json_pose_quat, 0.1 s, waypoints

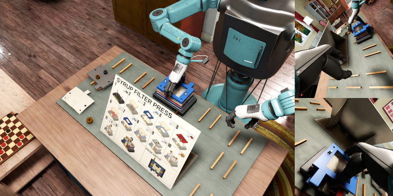R 560 -117 105, -2 -2 -100, 100 0 -2, 94, tips 15 -9 124, 21 99 125, 4 100 125. L 620 219 210, 0 0 -100, -41 91 0, 34, tips 15 -22 124, 21 -71 125, 4 -71 125. Base. Camera 1196 301 1012, -44 -42 -79, -66 75 -3
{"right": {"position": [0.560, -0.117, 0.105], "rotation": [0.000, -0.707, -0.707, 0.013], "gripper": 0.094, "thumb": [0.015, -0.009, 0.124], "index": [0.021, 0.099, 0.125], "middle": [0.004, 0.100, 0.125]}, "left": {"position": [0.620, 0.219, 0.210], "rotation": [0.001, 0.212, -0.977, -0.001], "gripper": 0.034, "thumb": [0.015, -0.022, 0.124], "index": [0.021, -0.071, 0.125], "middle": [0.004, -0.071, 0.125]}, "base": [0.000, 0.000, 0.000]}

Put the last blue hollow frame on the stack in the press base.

{"right": {"position": [0.560, -0.117, 0.092], "rotation": [0.001, -0.706, -0.708, 0.013], "gripper": 0.080, "thumb": [0.016, 0.024, 0.127], "index": [0.020, 0.076, 0.126], "middle": [0.004, 0.089, 0.125]}, "left": {"position": [0.620, 0.218, 0.209], "rotation": [-0.001, 0.205, -0.979, 0.000]}}
